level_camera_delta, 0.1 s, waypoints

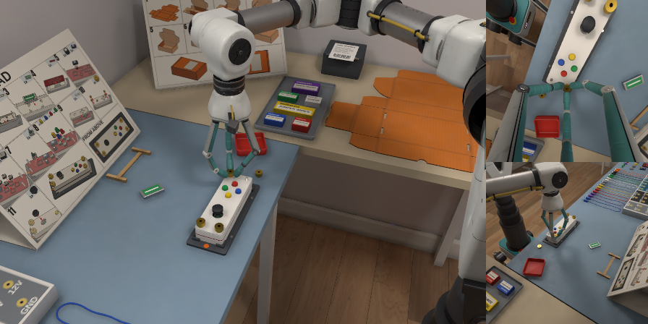R -24 620 751, 0 100 0, -91 0 41, 12, tips 0 -13 198, 11 7 199, -11 6 199. Base. Camera 1470, 0 62 78, 100 -1 0

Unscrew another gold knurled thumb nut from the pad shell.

R501500499500450500488t500500499i499499499m501499499 B500500500
